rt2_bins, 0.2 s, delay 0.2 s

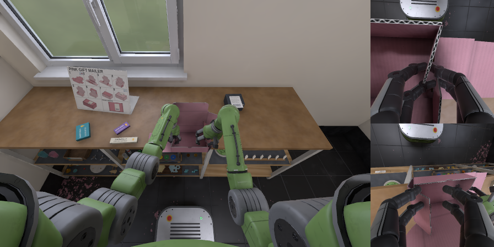R 470 -101 938, 9 27 -96, -2 96 27, 42, tips 18 -29 146, 18 29 147, -18 29 147, -18 -26 146. L 537 80 815, -10 1 -100, -1 100 1, 0, tips 17 -3 142, 18 -16 145, -18 2 139, -18 17 143. Base. Head 0 54. Camera 101 1 1609, 58 0 -81, 0 -100 0

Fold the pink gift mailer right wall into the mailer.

0 142 96 134 140 128 129 171 128 128 128 128 128 128 128 128 128 128 127 128 128 128 128 128 128 128 255 128 128 128 128 128 128 128 128 128 128 128 128 128 128 128 128 128
